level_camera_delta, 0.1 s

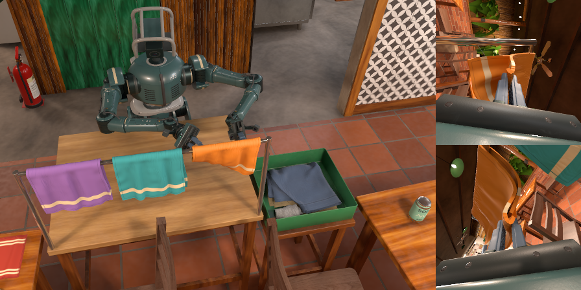R -50 1122 1147, 61 -10 -78, -48 74 -47, 13. L 122 1118 1182, 16 -30 -94, -23 -94 26, 5. Base. Camera 2242, 1 69 72, 100 -1 0

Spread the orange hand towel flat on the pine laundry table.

R498495505501500500500 L499496504503499500495 B500500500
